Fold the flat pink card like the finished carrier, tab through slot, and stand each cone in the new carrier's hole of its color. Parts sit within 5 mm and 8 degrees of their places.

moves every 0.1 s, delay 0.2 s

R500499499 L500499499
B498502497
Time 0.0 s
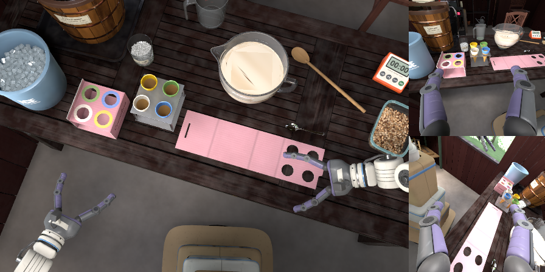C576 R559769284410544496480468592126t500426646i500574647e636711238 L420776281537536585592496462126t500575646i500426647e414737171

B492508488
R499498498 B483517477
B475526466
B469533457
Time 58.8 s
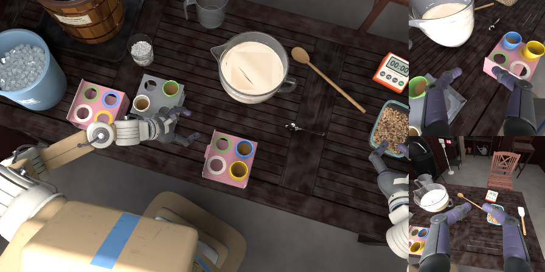C576 R608730299517550585598500481020t500481646i500518647e589726196 L487802336569566530539500408058t500537646i500463647e388746288

L466501541501489500500
L473502532501491500500
L481502522500493500500
L488500512500496500500
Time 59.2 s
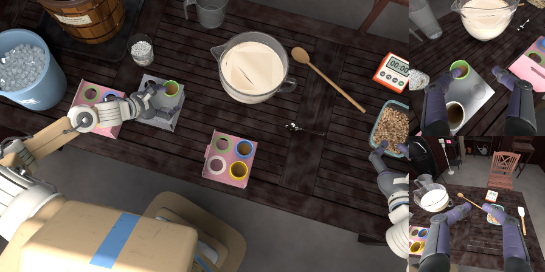C576 R608730299517550585598500481020t500481646i500518647e588726196 L472802354563566541554499416058t500537646i500463647e383742292

L495499504
hold
hold
hold
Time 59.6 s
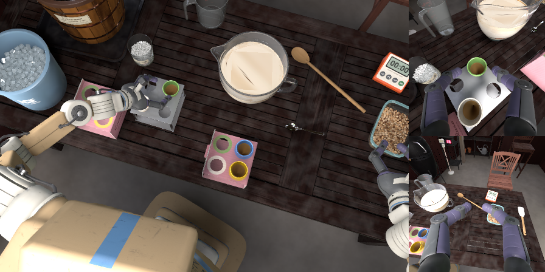C576 R608730299517550585598500481020t500481646i500518647e588726196 L465803362560566546561500421058t500537646i500463647e382741293

hold
hold
hold
L500499499
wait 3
L504508502t500503500i500498500
L508518506
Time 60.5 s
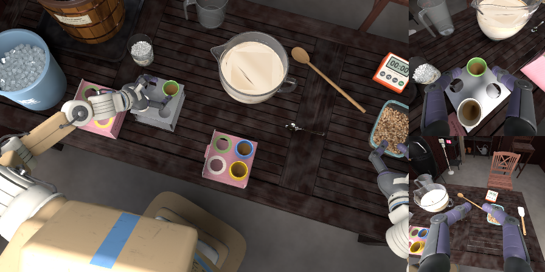C576 R608730299517550585598500481020t500481646i500518647e588726196 L465803362560566546561500421058t500537646i500463647e383741293

L511523508
L510523507
L508518506
L506514504
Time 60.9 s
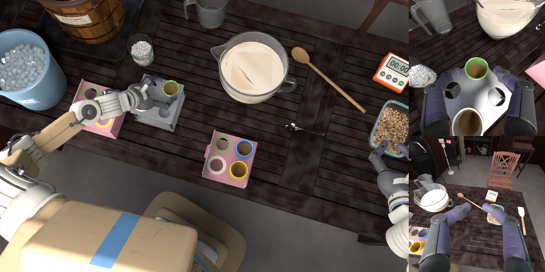C576 R608730299517550585598500481020t500481646i500518647e588726196 L468810365560565546561500421062t500540646i500461647e389743294

L502506502
L500502500
hold
hold
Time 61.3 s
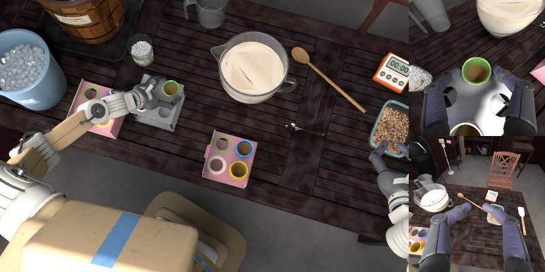C576 R608730299517550585598500481020t500481646i500518647e588726196 L471816367560565546561500421062t500540646i500461647e396744296

Lt500495500i500505500
hold
Lt500495500i500505500
Lt500495500i500505500
Lt500495500i500505500
